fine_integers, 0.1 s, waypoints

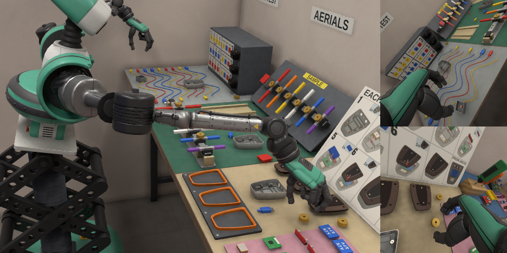R 613 -624 55, 0 1 -100, 78 -63 -1, 49, tips 15 15 125, 24 79 126, 6 79 125, -10 40 66, -22 39 60. L 399 499 173, 0 1 -100, -90 43 0, 50, tips 15 -14 125, 24 -79 125, 7 -80 125, -10 -40 66, -21 -39 59. Base. Camera 64 -1384 670, 27 86 -42, 96 -28 4
61333,-62425,5508,-28280,-13479,-58,4942,1498,1470,12451,2358,7932,12574,596,7892,12507,-972,4041,6581,-2163,3916,5962,39880,49936,17294,-16764,26534,92,5021,1507,-1430,12457,2357,-7927,12522,652,-7974,12539,-965,-4025,6576,-2147,-3888,5948,0,0,0

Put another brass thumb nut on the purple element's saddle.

61563,-62607,4740,-28369,-13484,-72,5032,1504,1471,12455,2353,7927,12576,600,7883,12509,-981,3950,6518,-2146,3914,5967,39892,49972,17363,-16659,26669,38,4988,1512,-1376,12464,2353,-7923,12524,656,-7969,12543,-968,-4020,6569,-2128,-3886,5955,21,19,0
